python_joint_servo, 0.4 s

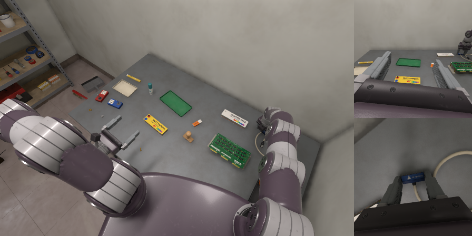R joints 13 105 -12 40 -14 35 -138, 615 -352 16, 17 -19 -97, -70 -71 1, 51. L joints 76 45 44 110 -97 -83 150, 318 314 278, 92 -38 -7, -39 -90 -19, 94. Torso joints 857. Base. Camera 10 18 920, 53 13 -84, 25 -97 0
right.servo_j([0.231, 1.838, -0.201, 0.693, -0.252, 0.608, -2.400])
right.gripper.move(0.051)
left.servo_j([1.330, 0.781, 0.768, 1.926, -1.690, -1.456, 2.617])
left.gripper.move(0.094)
torso.move(0.857)
base.move(0.000, 0.000, 0.000)

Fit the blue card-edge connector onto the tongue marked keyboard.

right.servo_j([0.230, 1.828, -0.199, 0.704, -0.255, 0.608, -2.398])
right.gripper.move(0.037)
left.servo_j([1.329, 0.781, 0.768, 1.926, -1.689, -1.456, 2.617])
base.move(0.000, 0.000, 0.001)
